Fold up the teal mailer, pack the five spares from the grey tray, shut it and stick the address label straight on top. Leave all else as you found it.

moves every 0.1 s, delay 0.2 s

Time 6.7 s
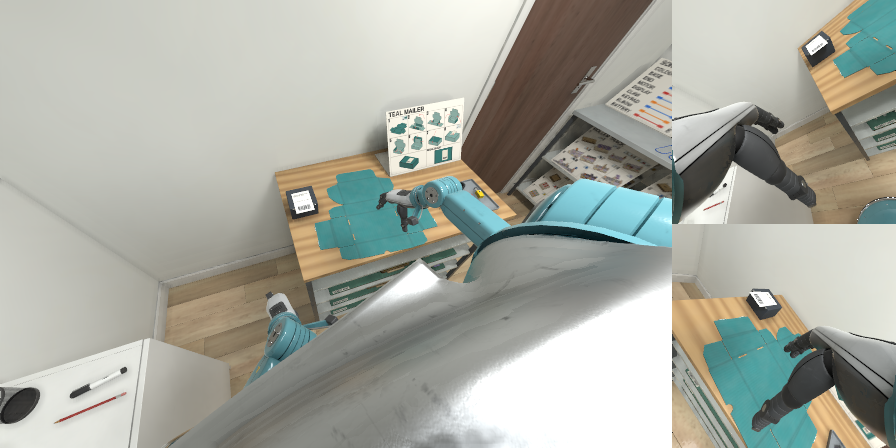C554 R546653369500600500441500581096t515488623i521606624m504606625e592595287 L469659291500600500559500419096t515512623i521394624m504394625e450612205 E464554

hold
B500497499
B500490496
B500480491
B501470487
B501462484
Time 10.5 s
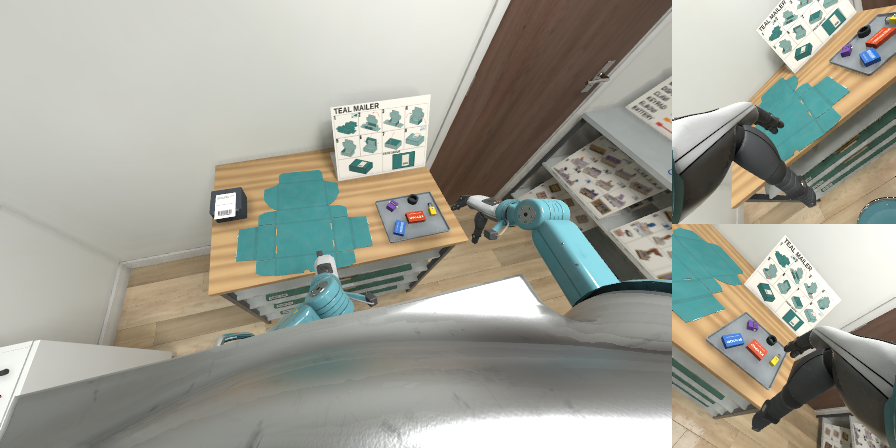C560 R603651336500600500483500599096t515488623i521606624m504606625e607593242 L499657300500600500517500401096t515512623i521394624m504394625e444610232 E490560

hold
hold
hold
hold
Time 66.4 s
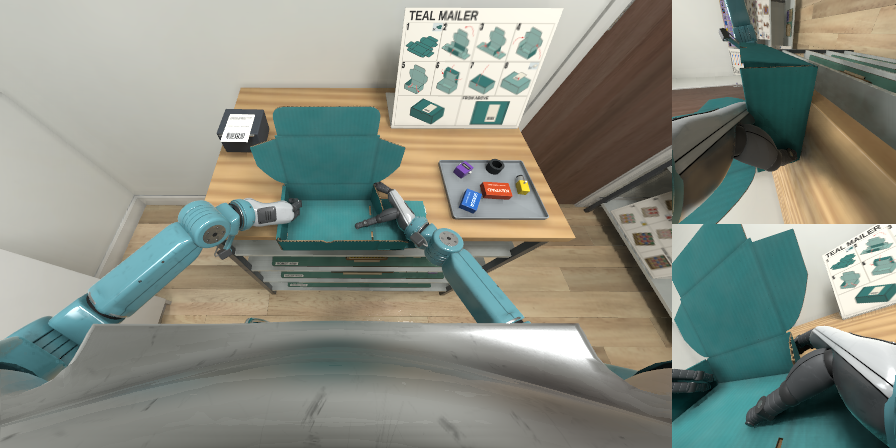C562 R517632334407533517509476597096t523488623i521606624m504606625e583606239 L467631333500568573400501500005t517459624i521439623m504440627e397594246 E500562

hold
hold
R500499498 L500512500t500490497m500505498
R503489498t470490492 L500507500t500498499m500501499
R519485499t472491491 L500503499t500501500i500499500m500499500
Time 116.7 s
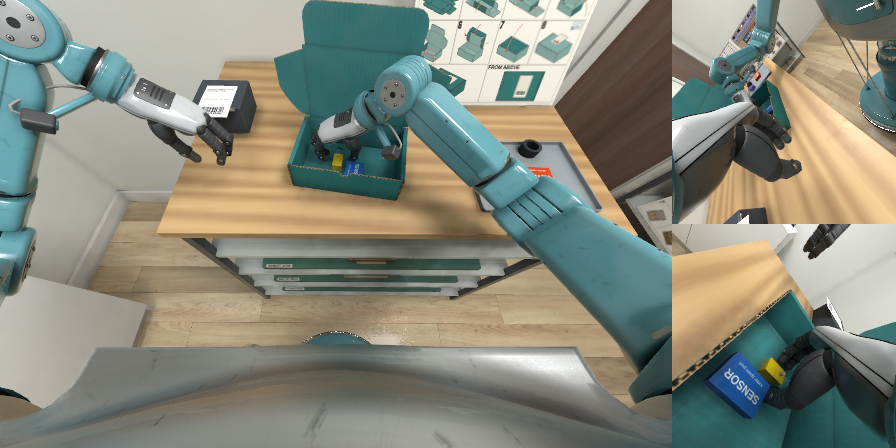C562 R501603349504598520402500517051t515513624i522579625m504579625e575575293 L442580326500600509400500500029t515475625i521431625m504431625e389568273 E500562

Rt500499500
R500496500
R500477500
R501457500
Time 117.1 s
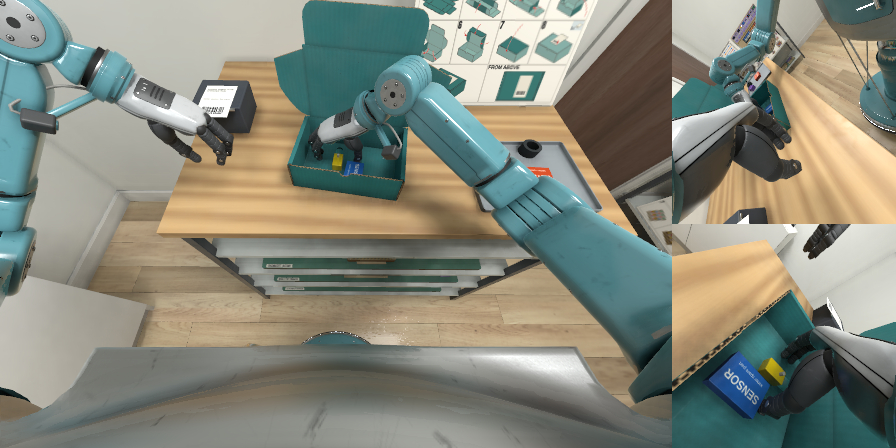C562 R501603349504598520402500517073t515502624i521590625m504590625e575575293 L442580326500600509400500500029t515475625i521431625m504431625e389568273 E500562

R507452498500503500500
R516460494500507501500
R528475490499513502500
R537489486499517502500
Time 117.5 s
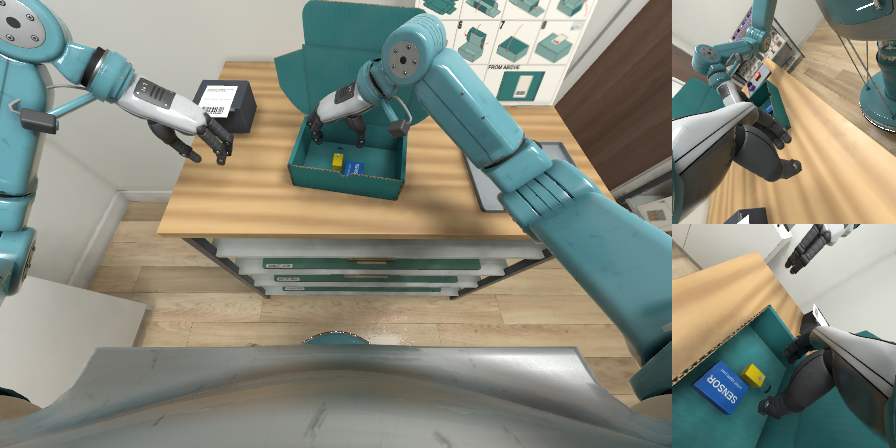C562 R502588349504598520402500519073t515503624i521591625m504591625e575569296 L442580326500600509400500500029t515475625i521431625m504431625e389568273 E500562

R541496484499519502500
R542496484499519502500
R542496484499519501500
R541497485499518501500
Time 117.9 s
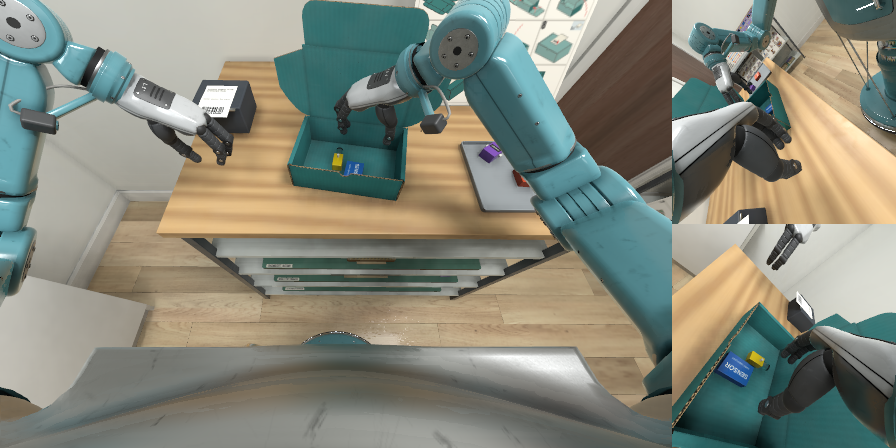C562 R517581343506598519409497541073t515503624i521591625m504591625e588570292 L442580326500600509400500500029t515475625i521431625m504431625e389568273 E500562

R541498486499518502500
R541498488499519502500
R536499492499519502500
R531500497499519501500
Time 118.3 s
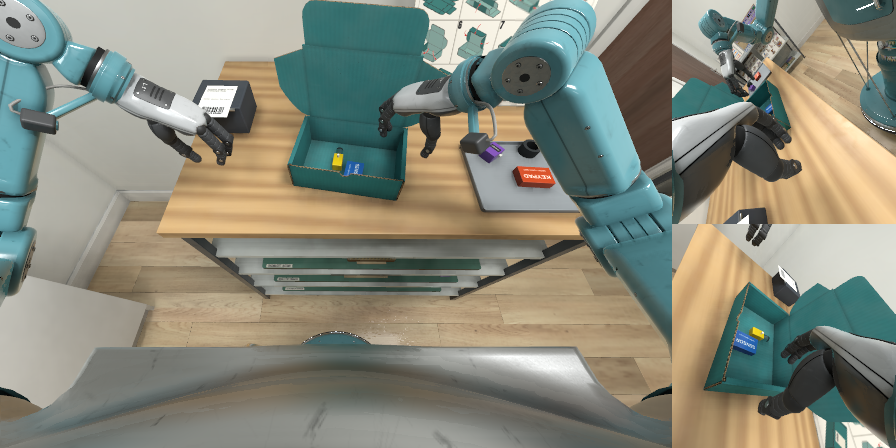C562 R535580337507598516424495565073t515503624i521591625m504591625e602572282 L442580326500600509400500500029t515475625i521431625m504431625e389568273 E500562

R526501501499519501500
R521502504500519502500
R519503505500519502500
R519503507499519501500
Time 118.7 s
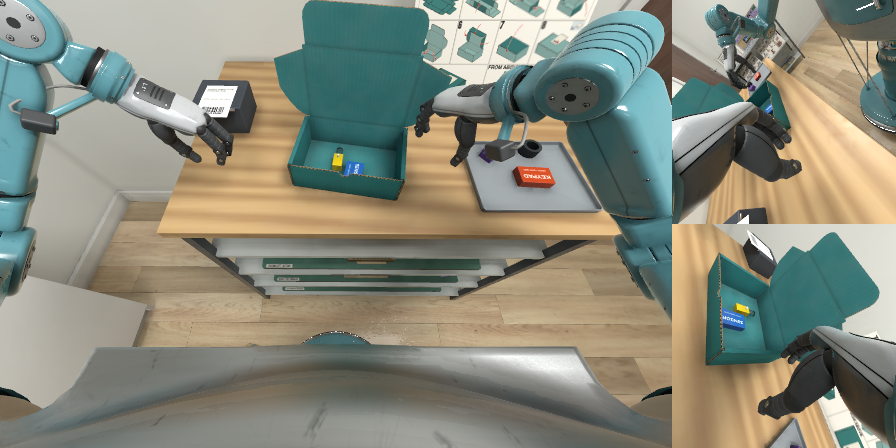C562 R549580335509599513446494584073t515503624i521591625m504591625e609571275 L442580326500600509400500500029t515475625i521431625m504431625e389568273 E500562

R519503508499518501500
R518503509500518502500
R519504509500519502500
R518504509500519502500
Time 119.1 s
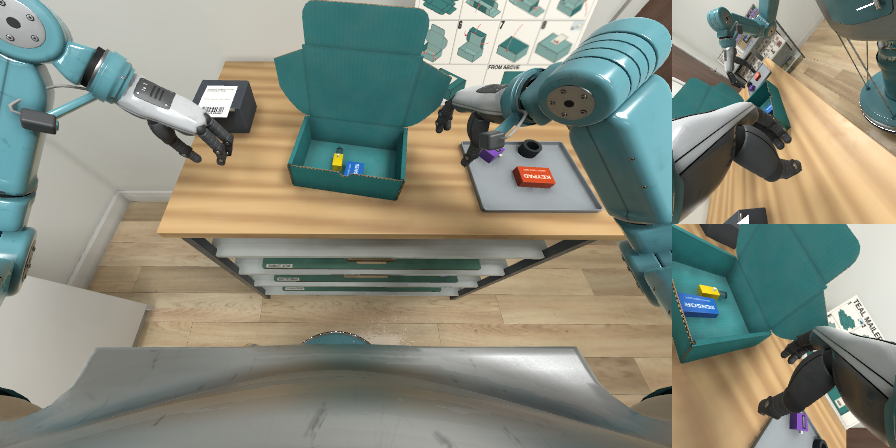C562 R557581337509599509471494596073t515503624i521591625m504591625e610572273 L442580326500600509400500500029t515475625i521431625m504431625e389568273 E500562

R518504508500519502500
R518504508500519501500
R519504509499519501500
R519503509499519502500
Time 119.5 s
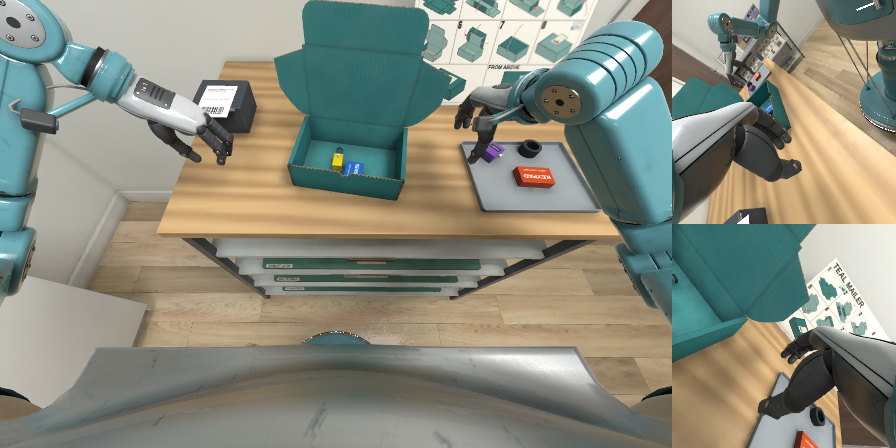C562 R565582341508599507500493600073t515503624i521591625m504591625e610573273 L442580326500600509400500500029t515475625i521431625m504431625e389568273 E500562

R518503509500519502500
R518503509500519502500
R519504509500518502500
R519504508500518501500
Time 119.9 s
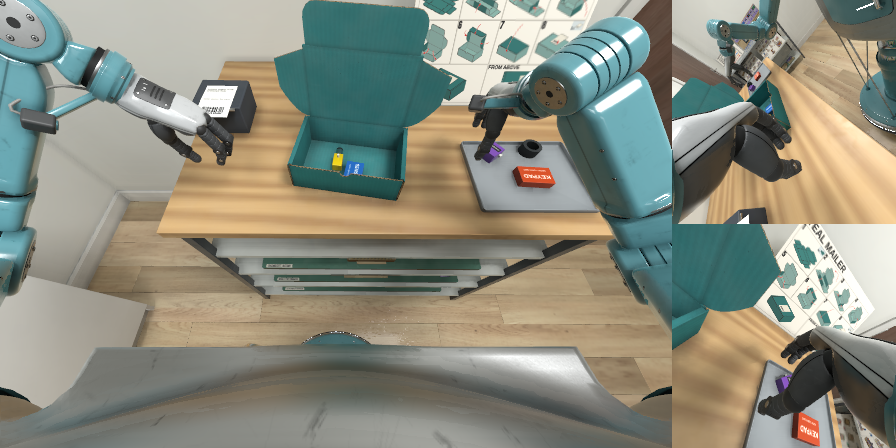C562 R573584345506600503529495596073t515503624i521591625m504591625e608574275 L442580326500600509400500500029t515475625i521431625m504431625e389568273 E500562

R519503508500519501500
R518503508500519502500
R518504509500519502500e496497507
R519504509499519502500
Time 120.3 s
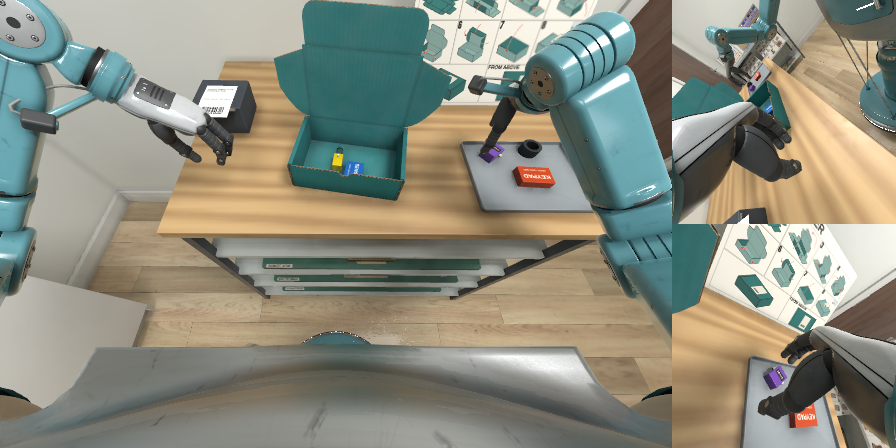C562 R581586348504600502554496584073t515503624i521591625m504591625e606574277 L442580326500600509400500500029t515475625i521431625m504431625e389568273 E500562

R519504508499519501500
R517503507500517501500
R511502505500511501500
hold
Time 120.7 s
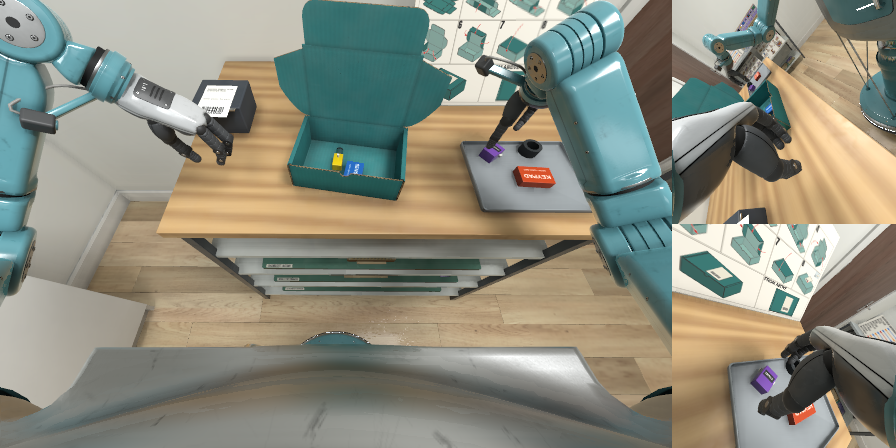C562 R589587352501600500576500565073t515503624i521591625m504591625e603572280 L442580326500600509400500500029t515475625i521431625m504431625e389568273 E500562

hold
hold
R501519500500501500500t500506500i500495500m500494500
R503536500500502500500t500511500i500489500m500489500
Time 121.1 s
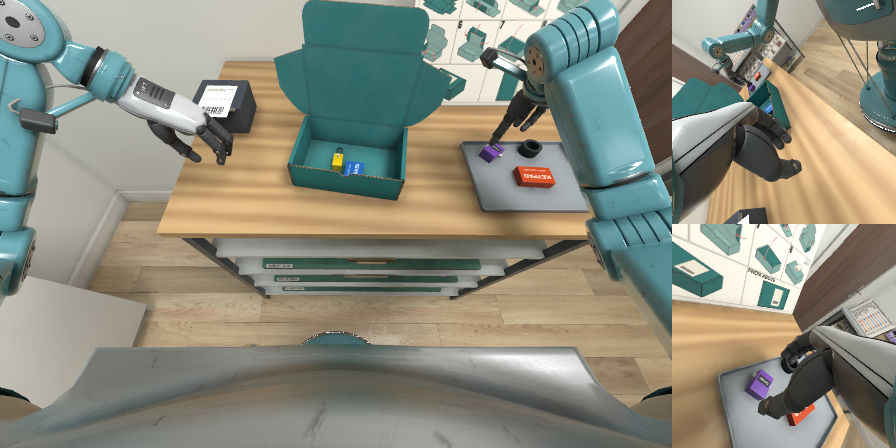C562 R592588353500600499582500557073t515503624i521591625m504591625e602572281 L442579326500600509400500500029t515475625i521431625m504431625e389568273 E500562

R503537500t500512500i500489500m500488500
R501527500t500511500i500489500m500488500
R500515500t500510500i500488500m500488500
R500505500t500509500i500488500m500489500
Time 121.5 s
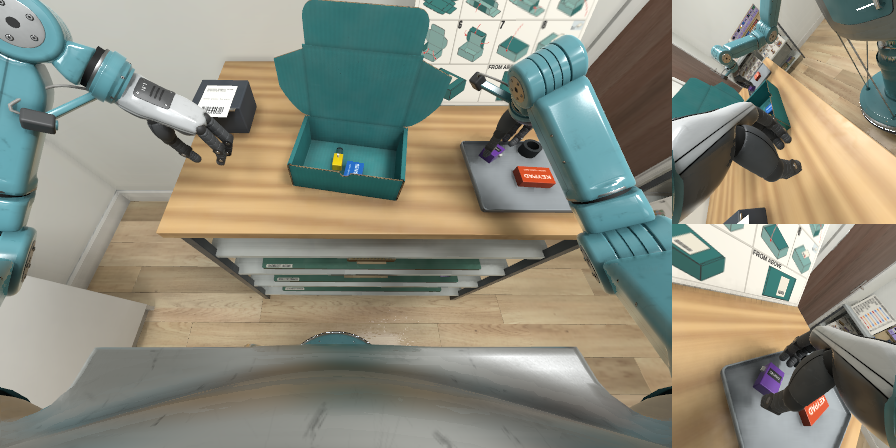C562 R593599353500600499583500556055t515512624i521582626m504581625e602577278 L442580326500600509400500500029t515475625i521431625m504431625e389568273 E500562

Rt500509500i500494500m500495500
Rt500499500i500499500m500499500
R500500500500501500500t500509498i500494498m500497498
Rt501519495i500487496m501493497
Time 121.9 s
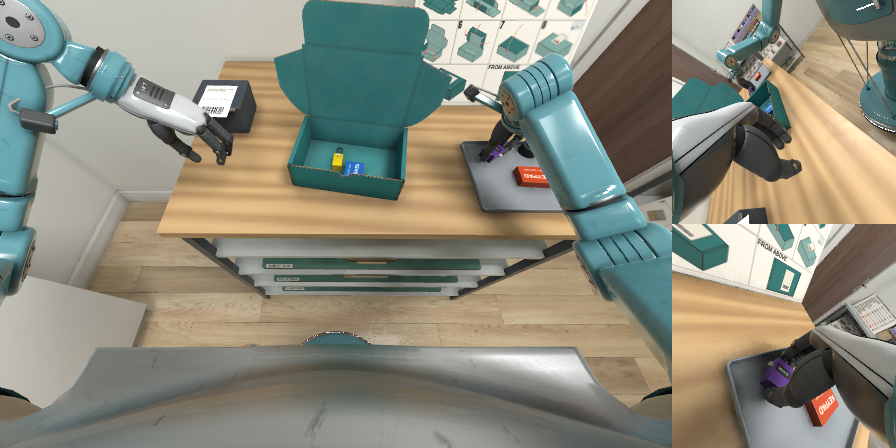C562 R593603353500600499583500556037t515519625i521571626m504571626e601578277 L442579326500600509400500500029t515475625i521431625m504431625e389568273 E500562

Rt502526493i499484495m501491497
R500496500
R500477500t502527492i499483495m500490497
R499456500e503482513
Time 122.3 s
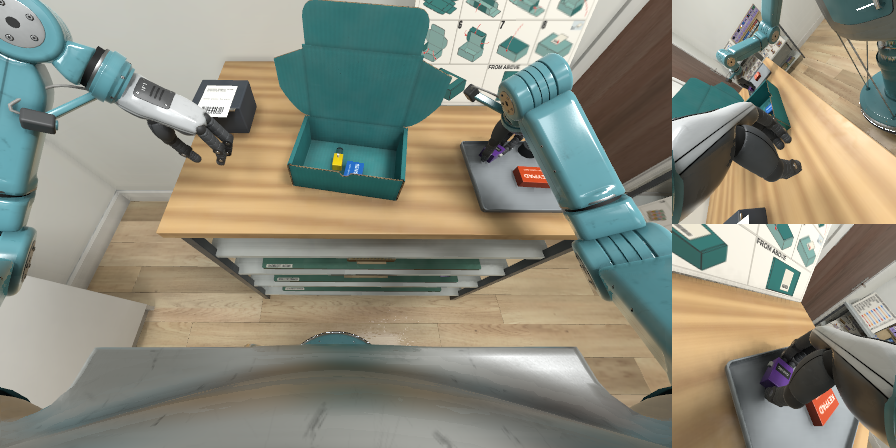C562 R593603353500600499583500555035t515520624i521569625m504571625e601578277 L442580326500600509400500500029t515475625i521431625m504431625e389568273 E500562

R493447499501499500500e515463516
R486451495500496500500e527445513
R477467488499491500500e523455506
R467483483499486500500e512477501
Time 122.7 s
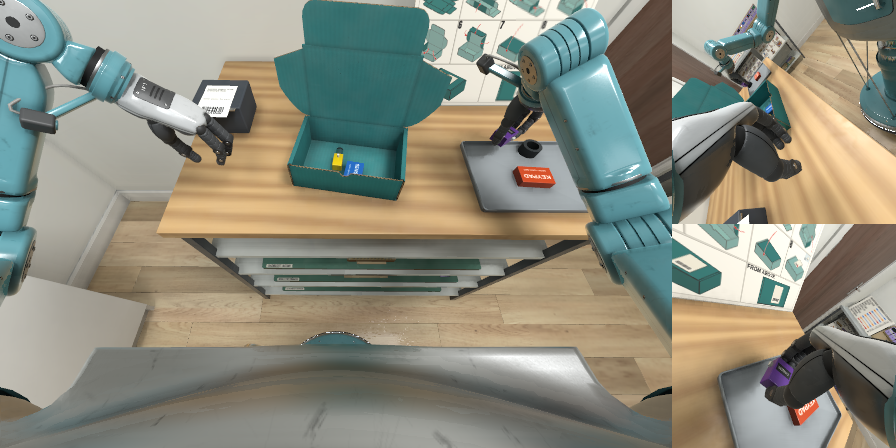C562 R592587353500600500583500556034t515521624i521570625m504570625e604570281 L442580326500600509400500500029t515475625i521431625m504431625e389568273 E500562

R458494481499482500500e504492501
R454499480499481501500e499497502
R452501479500481501500e496498504
R451501479500481501500e496492507
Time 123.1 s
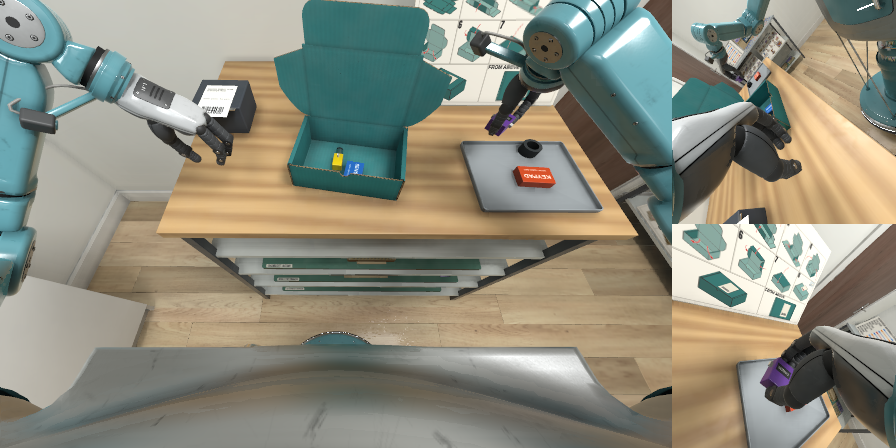C562 R578578347501600500571499571034t515521624i521570625m504570625e610557283 L442579326500600509400500500029t515475625i521431625m504431625e389568273 E500562

R451501480499481501500e495485511
R451501482499481501500e492481514
R449502488499482501500e487479517
R447503495499484501500e478479521
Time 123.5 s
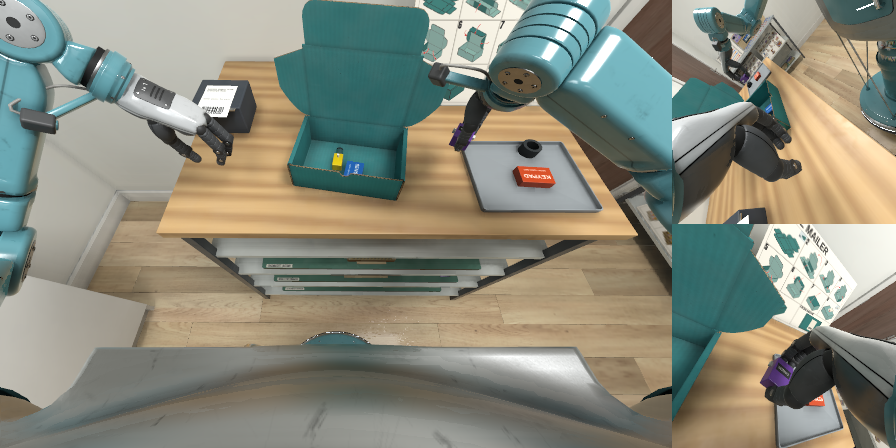C562 R558578338501600500548499587034t515521624i521570625m504570625e608553286 L442580326500600509400500500029t515475625i521431625m504431625e389568273 E500562

R447503504500487500500e469487523
R449506510500489500500e465498522
R459518511500492501500e471508514
R472530508500494501500e481515506
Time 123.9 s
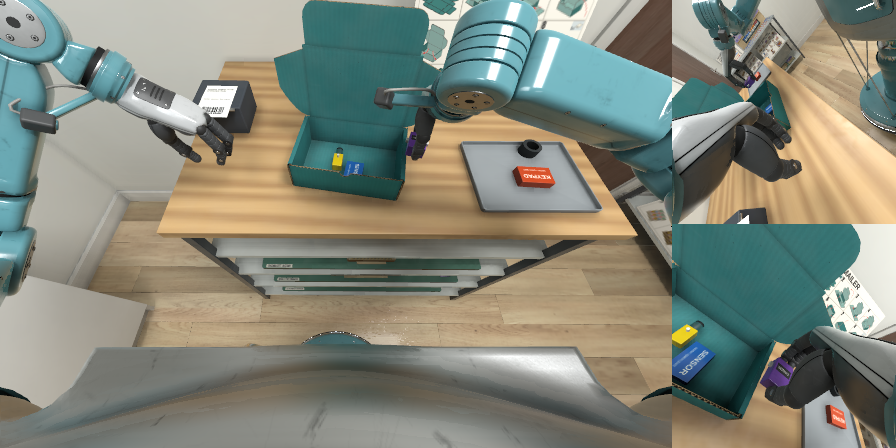C562 R536580335501600500526500596034t515521624i521570625m504570625e599546295 L442580326500600509400500500029t515475625i521431625m504431625e389568273 E500562

R486538504e491519499
R495542501e498521495
R500537500
R501528500
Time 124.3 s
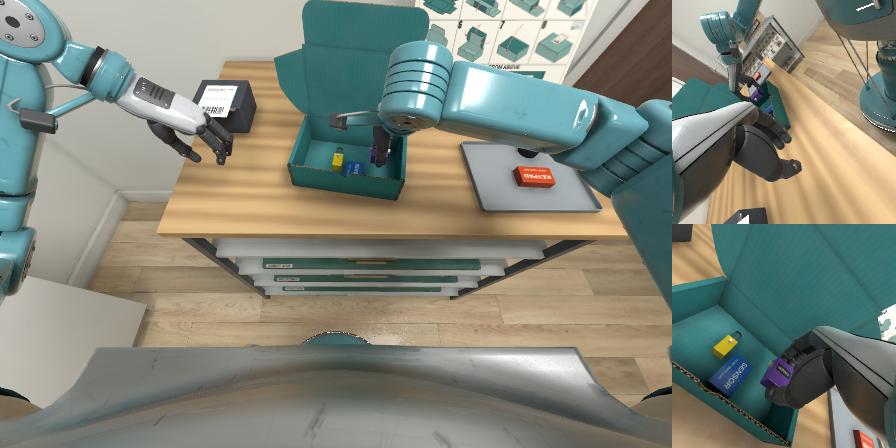C562 R522591339501600499517500598034t515521624i521570625m504570625e589551299 L442579326500600509400500500029t515475625i521431625m504431625e389568273 E500562

R501515500
hold
hold
hold
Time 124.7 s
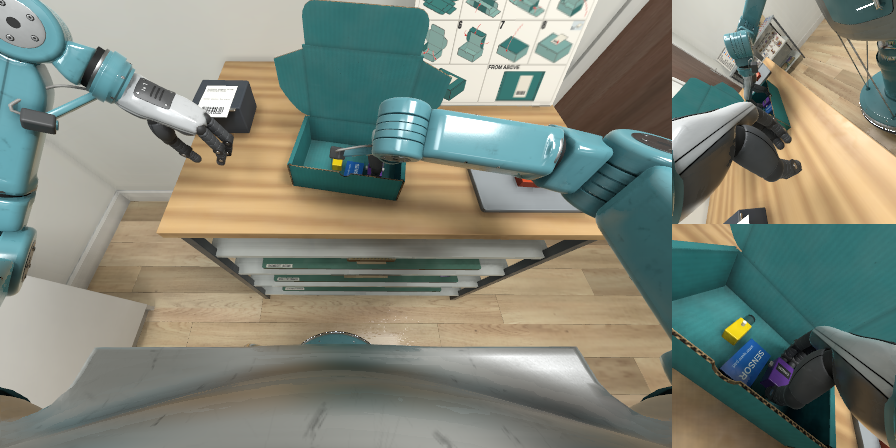C562 R522603339500600500518500598034t515521624i521570625m504570625e589557297 L442580326500600509400500500029t515475625i521431625m504431625e389568273 E500562

Rt501513497i500491498m500495499
Rt499500500i500499500m500499500
Rt500499500i500501500m500501500
Rt500499500i500502500m500502500
Rt500499500i500503500m500503500
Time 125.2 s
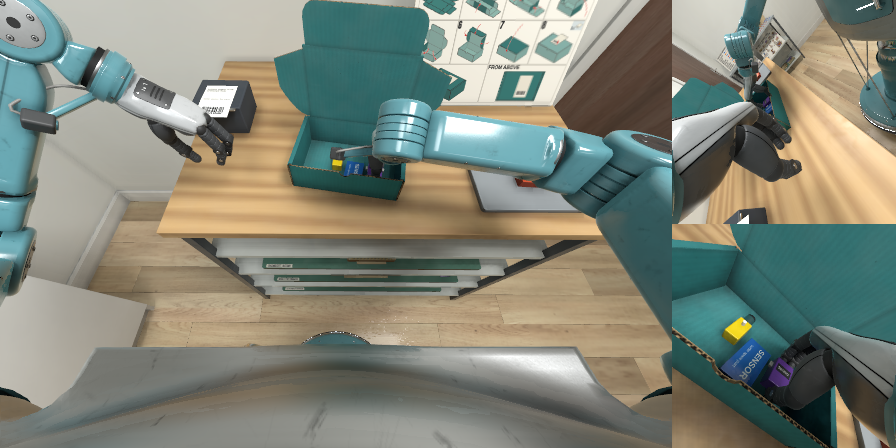C562 R522603339500600500518500598036t515519624i521570625m504571625e589557297 L442580326500600509400500500029t515475625i521431625m504431625e389568273 E500562

Rt500498500i500503500m500503500
Rt500493500i500508500m500508500
Rt500489500i500513500m500513500
Rt500485500i500517500m500517500
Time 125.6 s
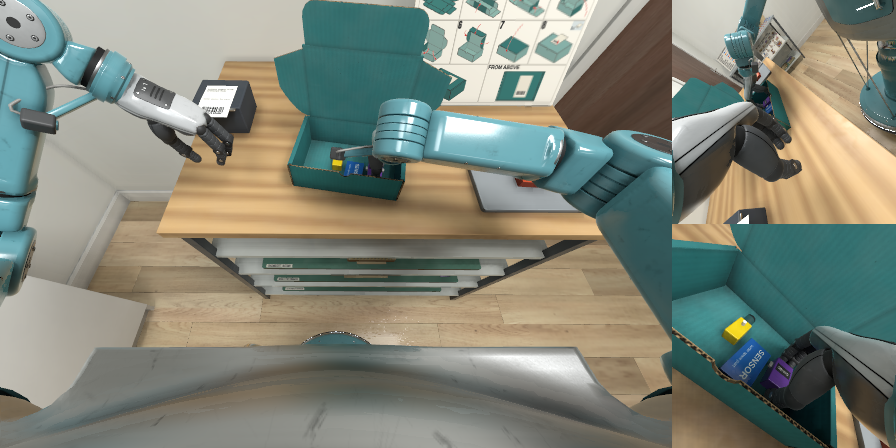C562 R522603339500600500518500598041t515517624i521573625m504574625e589557297 L442580326500600509400500500029t515475625i521431625m504431625e389568273 E500562

Rt500488500i500514500m500514500
hold
hold
hold
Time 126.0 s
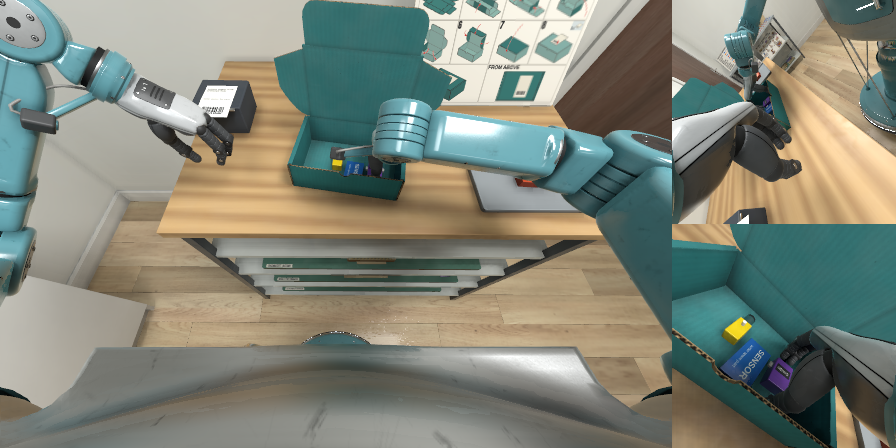C562 R522603339500600500518500598072t515504624i521590625m504590626e589557297 L442580326500600509400500500029t515475625i521431625m504431625e389568273 E500562

hold
R500489500
R500468500
R503454499500501500500e501476507
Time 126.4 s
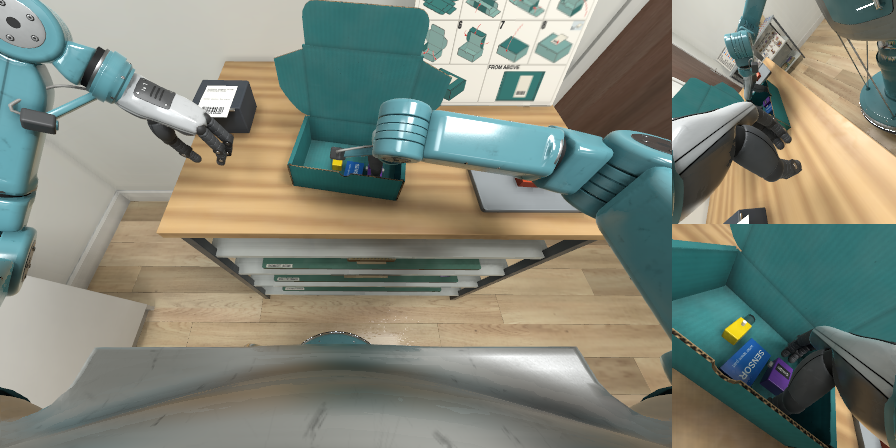C562 R522603339500600500518500598078t515500624i521593625m504593625e589557297 L442580326500600509400500500029t515475625i521431625m504431625e389568273 E500562

R508454498500503500500
R516465496500507500500e508477501
R525479493499513500500e513476498
R531489492499517499500e516476496
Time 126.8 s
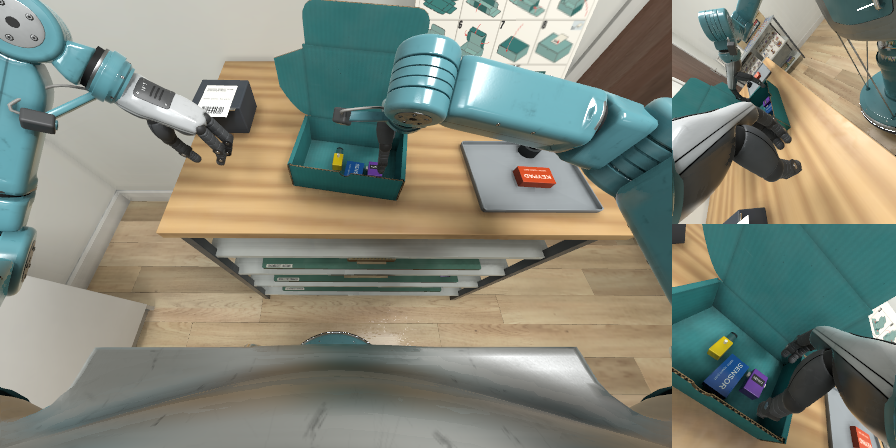C562 R525585338500600500521500598078t515500624i521593625m504594625e590549299 L442579326500600509400500500029t515475625i521431625m504431625e389568273 E500562

R534494492500518499500e518477493
R535496494500518500500e521477490
R537497496500518500500e519477489
R539499501499518500500e518477488
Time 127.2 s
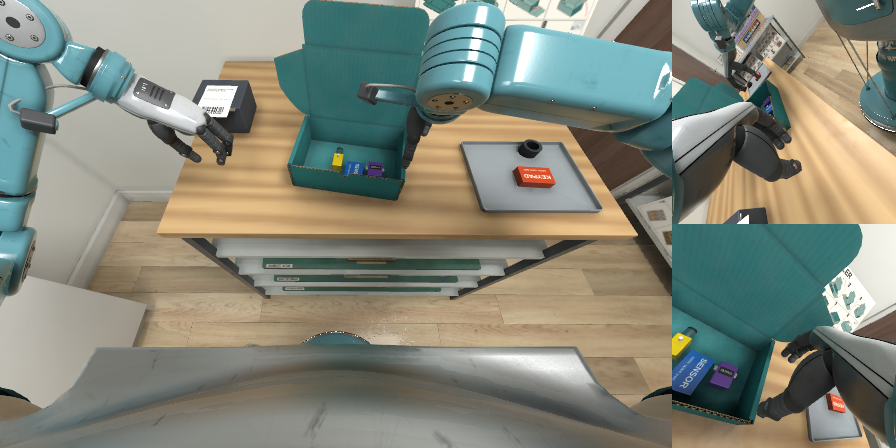C562 R538580335500600500544500590078t515500624i521593625m504594625e597539297 L442580326500600509400500500029t515475625i521431625m504431625e389568273 E500562

R542501506499518500500e519479486
R544503510500518500500e517487486
R545505513500518499500
R545506515500518499500
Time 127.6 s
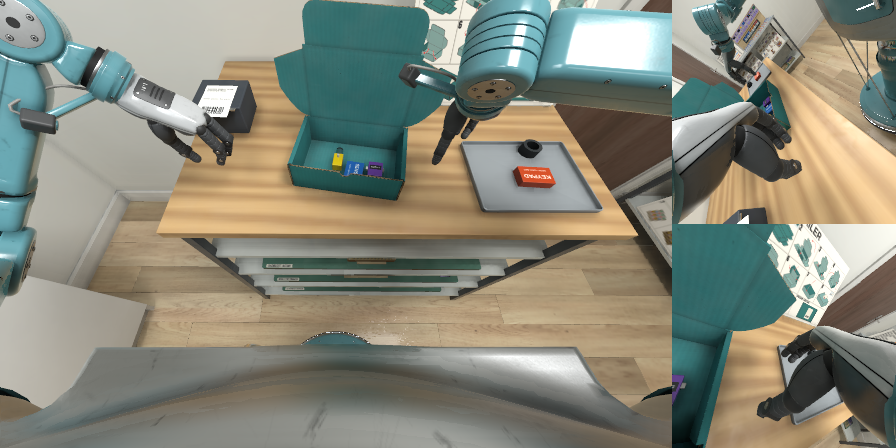C562 R556580336500600500567500574078t515500624i521593625m504594625e606530291 L442580326500600509400500500029t515475625i521431625m504431625e389568273 E500562

R545506515500518500500
R545506515500518500500
R545506516500518499500e506501494
R545505516501518499500e504500496
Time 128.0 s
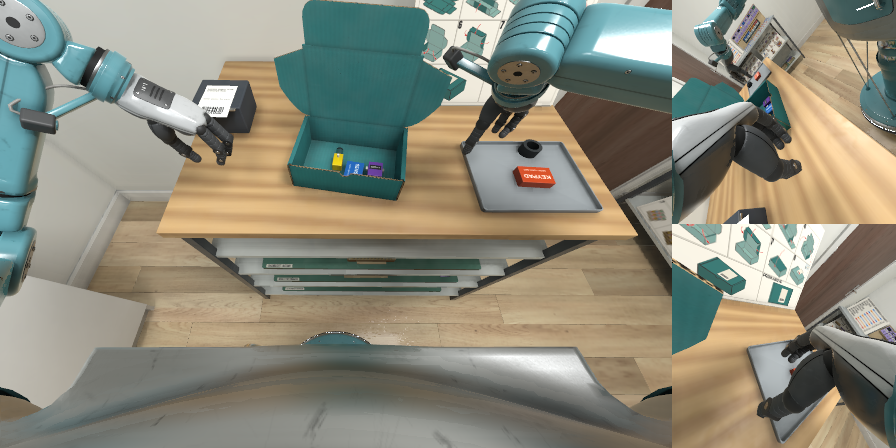C562 R575582342500600499584501554078t515500624i521593625m504594625e612530286 L442580326500600509400500500029t515475625i521431625m504431625e389568273 E500562

R544505515501518499500e503502497
R545506515500518500500e501504499
R545506516500518500500e498503502
R544506515501518499500e496503504
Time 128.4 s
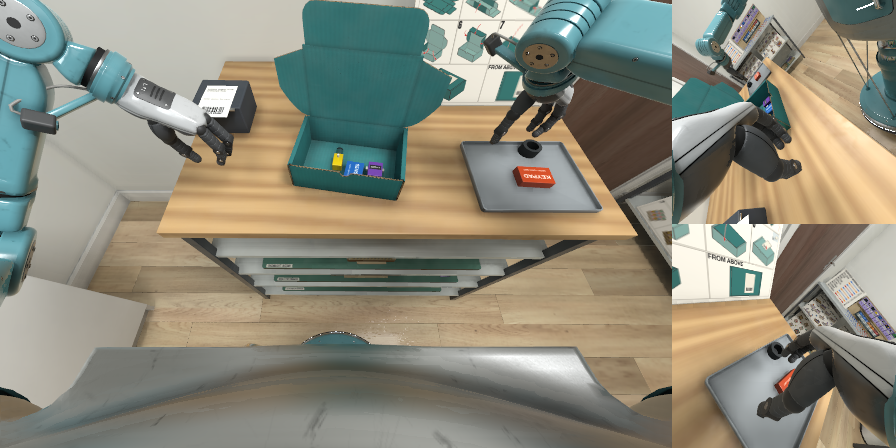C562 R595585349500600499596500529078t515500624i521593625m504594625e614531284 L442580326500600509400500500029t515475625i521431625m504431625e389568273 E500562

R544506515501517499500e493504508
R534504512500513499500e493503506
R516502506
R503500502501502499500
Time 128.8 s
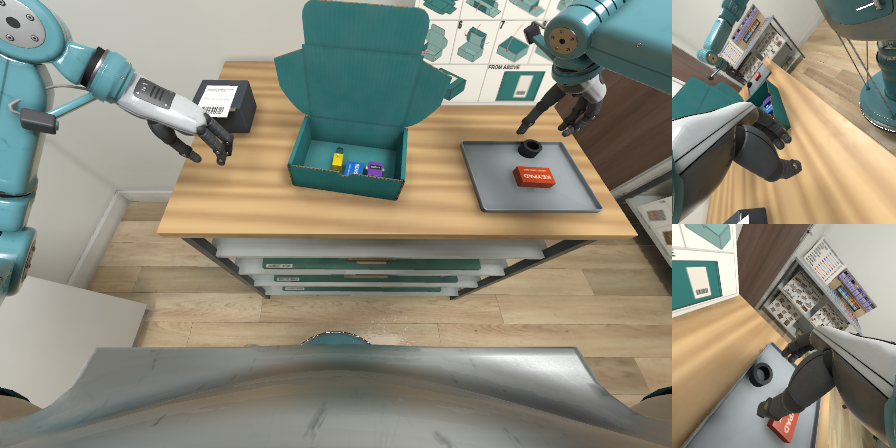C562 R614587356500600499600500503078t515500624i521593625m504594625e613533286 L442580326500600509400500500029t515475625i521431625m504431625e389568273 E500562

hold
R500500500500500500500
hold
hold
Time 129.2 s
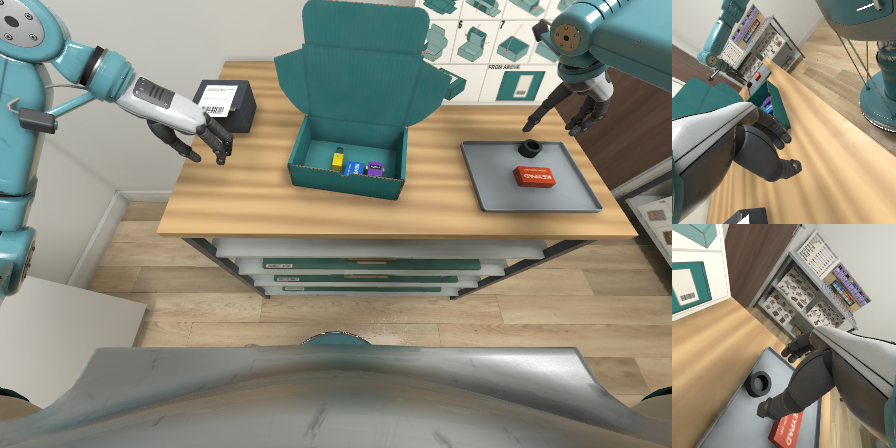C562 R616587357500600500600500499078t515500624i521593625m504594625e611533287 L442579326500600509400500500029t515475625i521431625m504431625e389568273 E500562

R499519501t500506500i500494500m500495500
R499536502t500511500i500489500m500489500
R499537502t500512500i500488500m500488500
R499527501t500511500i500488500m500488500
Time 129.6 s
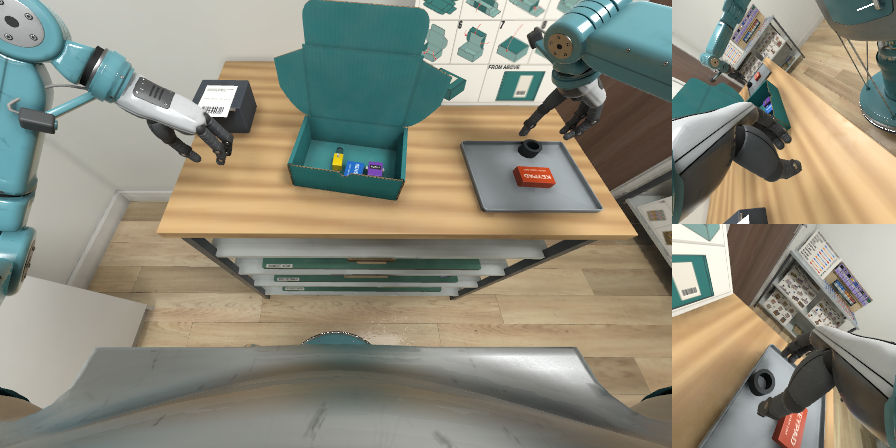C562 R616593357500600499600500500073t515503624i521590625m504591625e611534287 L442579326500600509400500500029t515475625i521431625m504431625e389568274 E500562

R500515500t500511500i500488500m500488500
Rt500510500i500489500m500488500
R500500500t500509500i500495500m500494500
Rt500503500i500496500m500496500
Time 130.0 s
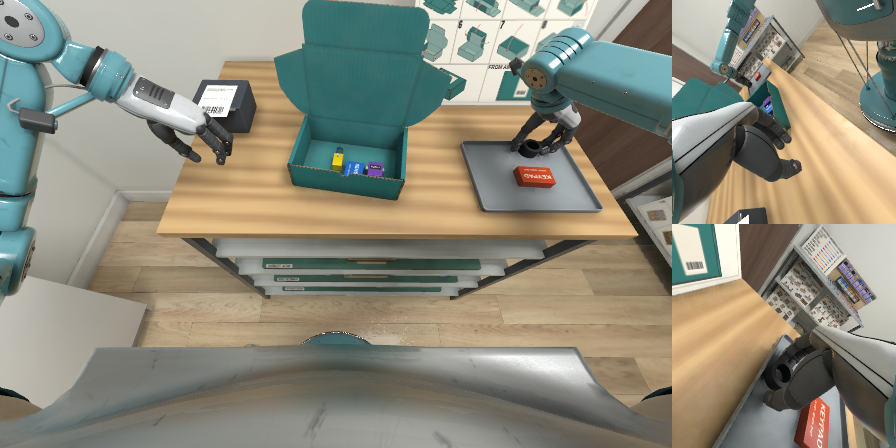C562 R616603357500600499600500500044t515517624i521575625m504576626e609540288 L442579326500600509400500500029t515475625i521431625m504431625e389568273 E500562

Rt500503499i500496499m500498499
Rt501513497i500489498m500495498
Rt502523494i499485496m500492497
R500496500t502524494i499485496
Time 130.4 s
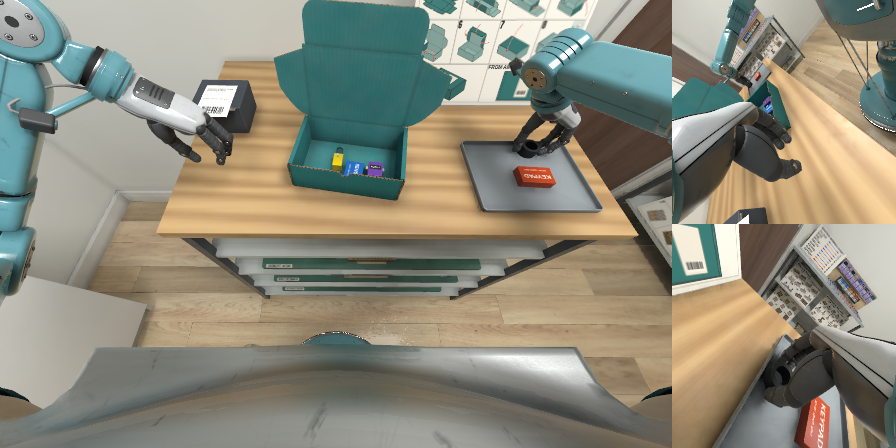C562 R616603357500600500600500500037t515519624i521571625m504571625e610540288 L442579326500600509400500500029t515475625i521431625m504431625e389568273 E500562

R500477500t502524494i499483496m501491498
R499456500t502523494i499484496e504478497
R493448498500499500500t502522495m501492498e504475496
R486453495500497500500t502520495i499486496m500493498e504479496
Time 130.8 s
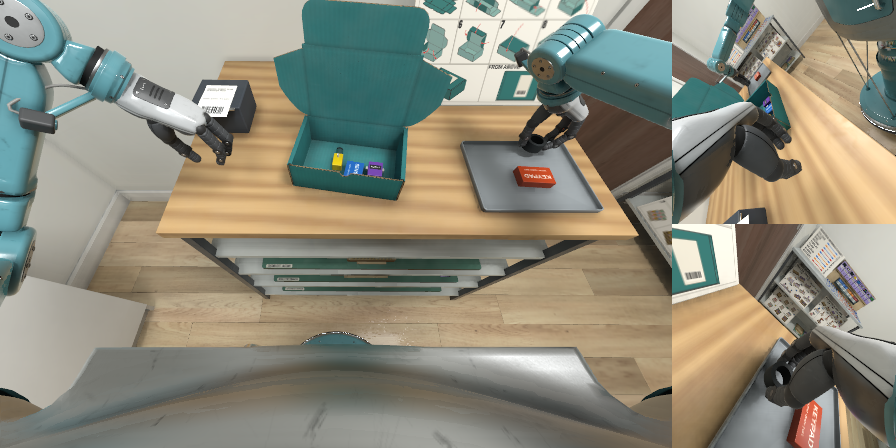C562 R616596357500600500600500500034t515521624i521570625m504570625e610538288 L442579326500600509400500500029t515475625i521431625m504431625e389568273 E500562

R479468492500491500500t502518496i500488497m500494498e507486493
R472483490499485500500t501516496i500489497e507492493
R465493488499482500500t501515497i500490497m501495498e508496491
R461498486500481500500t501514498i499491498m501495499e506498494
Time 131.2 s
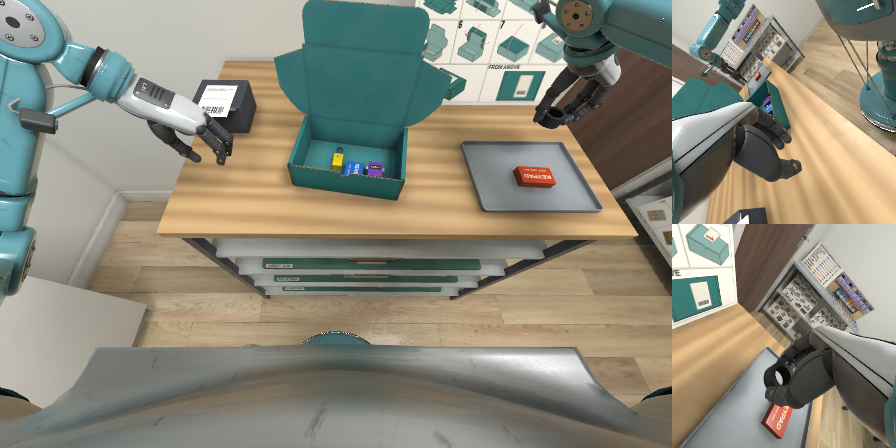C562 R609579355500600500600499509034t515520624i521570625m504570625e613530286 L442580326500600509400500500029t515475625i521431625m504431625e389568273 E500562

R459501486499481501500e504499496
R459501486499481501500t502516497i499490498m500495499
R459500486500481501500
R459500485500481500500t501514497i499491498
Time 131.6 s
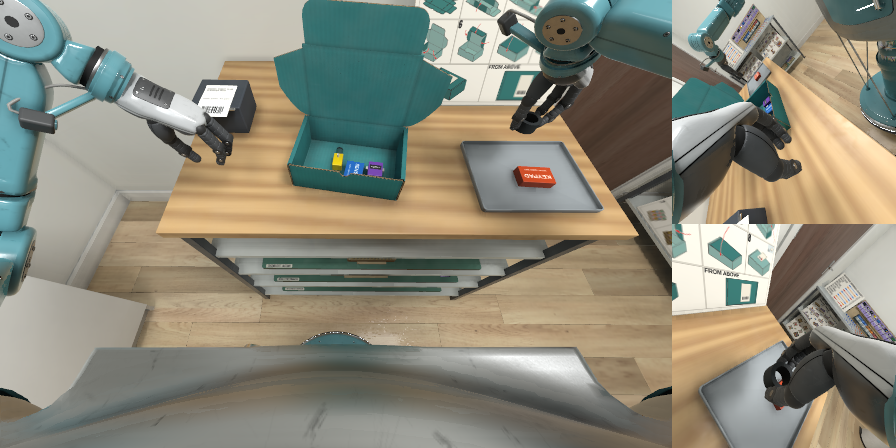C562 R592578349500600500593500537035t515520625i521570625m504570626e615528283 L442579326500600509400500500029t515475625i521431625m504431625e389568273 E500562

R459501485499481500500t501513498m500496499
R459501486499481501500t501512498e493496506
R459501486499481501500i500492498
R459500485500481500500t501511498
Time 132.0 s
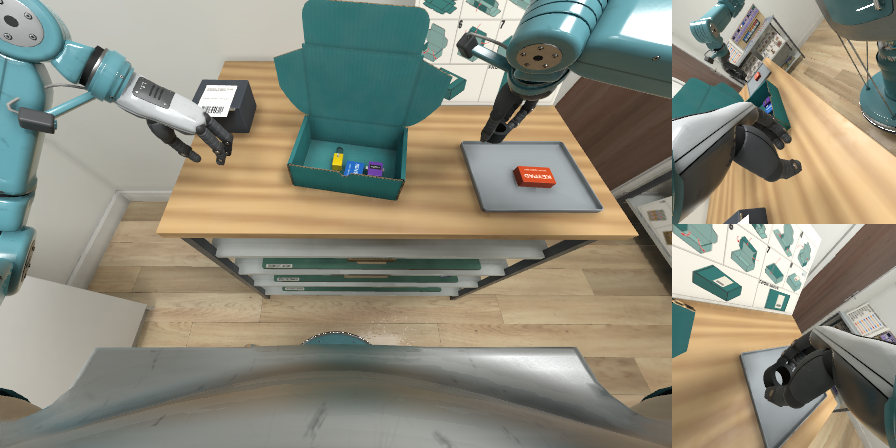C562 R574578342501600500579499562035t515520625i521570625m504570626e614529284 L442579326500600509400500500029t515475625i521431625m504431625e389568273 E500562

R459501486500482500500
R458501488499482501500
R457501491499482501500
R456501495500484500500t501513498e479496516
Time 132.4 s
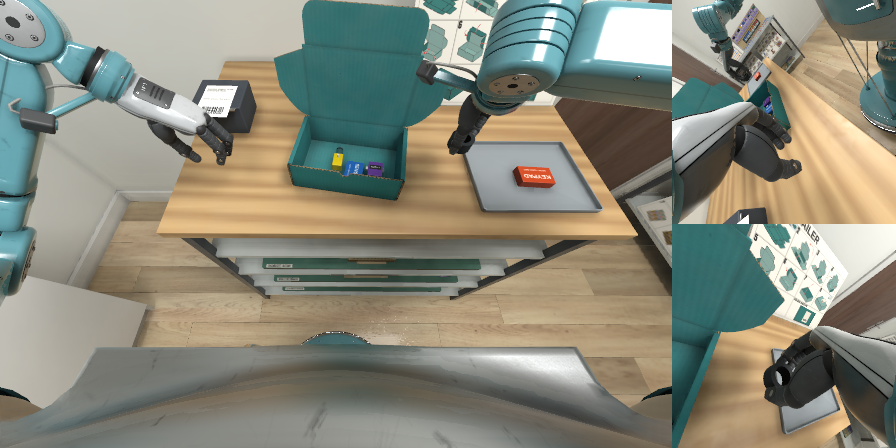C562 R556578336501600500558499581035t515520625i521570625m504570626e610528288 L442580326500600509400500500029t515475625i521431625m504431625e389568273 E500562

R452501502500488500500e469496521
R448501507500491501500e461498523
R446502511500492501500e457501522
R446502513500492500500e455501519
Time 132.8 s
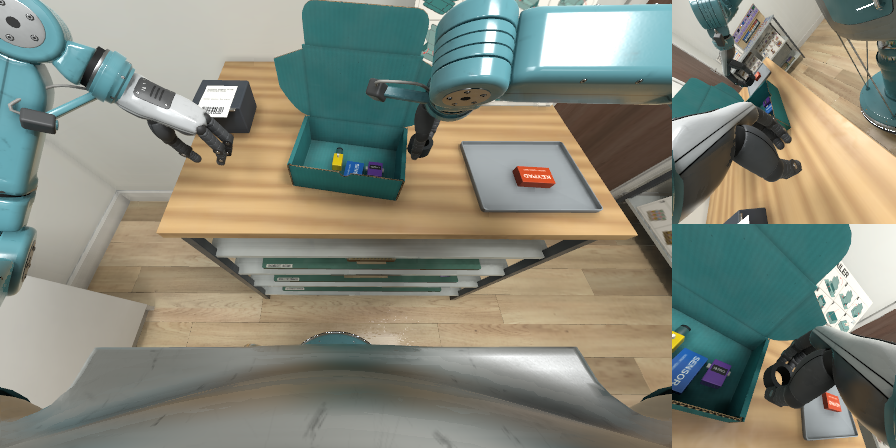C562 R536579335501600500540500592035t515520625i521570625m504570626e600527295 L442580326500600509400500500029t515475625i521431625m504431625e389568273 E500562

R447502513500492500500e454502516
R447502513500492501500e455501512
R447502514501492501500
R449504514501493501500
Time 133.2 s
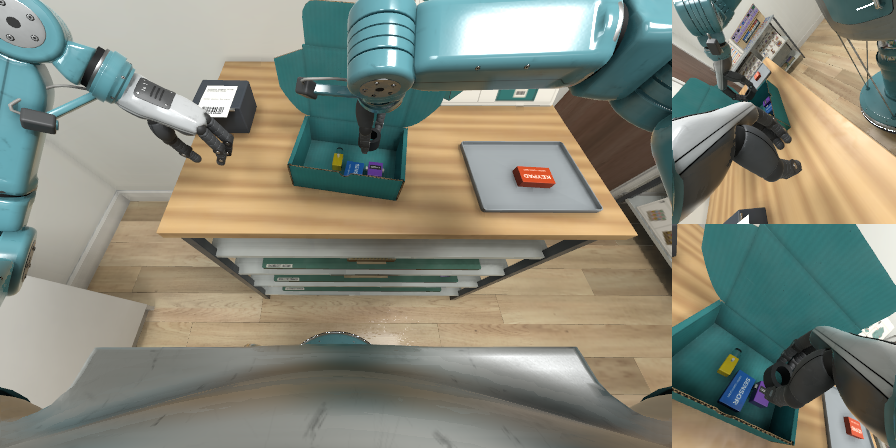C562 R513580340501600499528501596035t515520625i521570625m504570626e580527304 L442580326500600509400499500029t515475625i521431625m504431625e389568273 E500562

R458515511501494500500
R470528508501495500500t501512498
R485538504e486519500
R496542502e495520500
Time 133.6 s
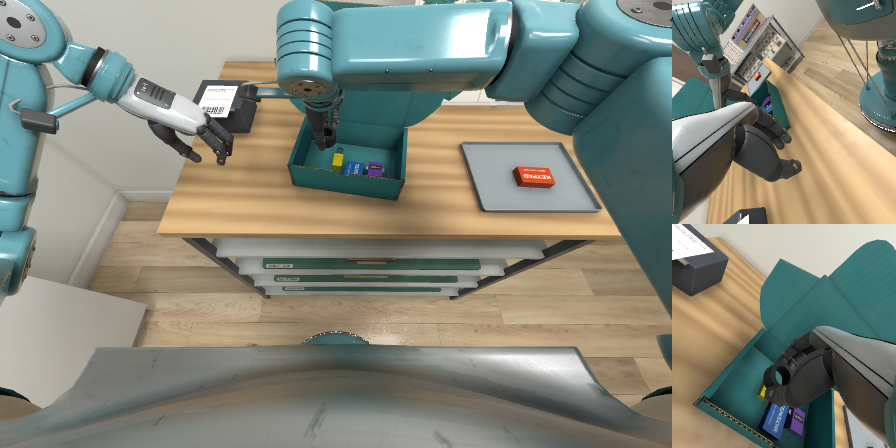C562 R493585345501600499519500598035t515520625i521570625m504570626e561530306 L442580326500600509400500500029t515475625i521431625m504431625e389568273 E500562

R501537500500500501500
R501528500
R501515500
hold
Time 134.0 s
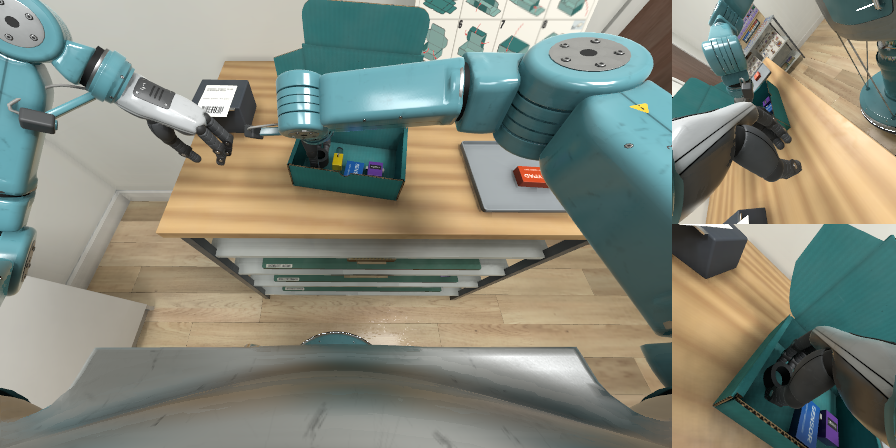C562 R490600345500600499517500598035t515520625i521570625m504570626e557538306 L442579326500600509400500500029t515475625i521431625m504431625e389568273 E500562

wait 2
Rt500506499i500496499m500498499
Rt499500500i500499500m500499500
Rt500499500i500501500m500501500
Rt500499500i500502500m500502500
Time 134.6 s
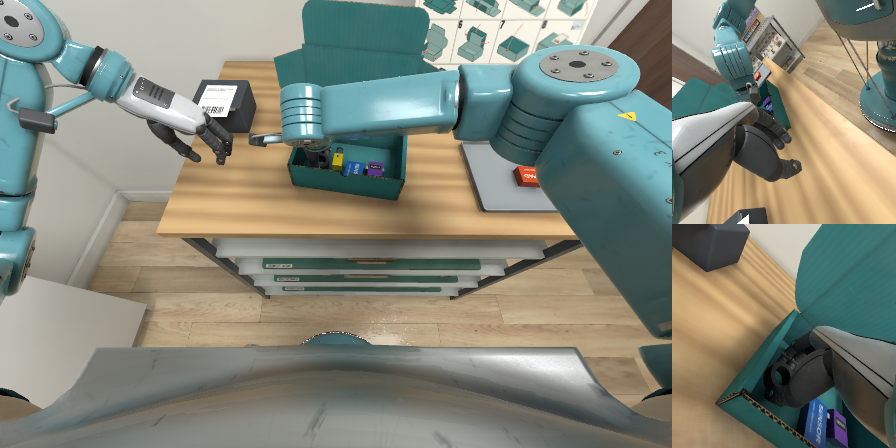C562 R490603346500600500517500598036t515519625i522570625m504570626e557541306 L442579326500600509400500500029t515475625i521431625m504431625e389568273 E500562

Rt500498500i500503500m500503500
Rt500497500i500503500m500503500
Rt500493500i500509500m500509500
Rt500489500i500513500m500514500
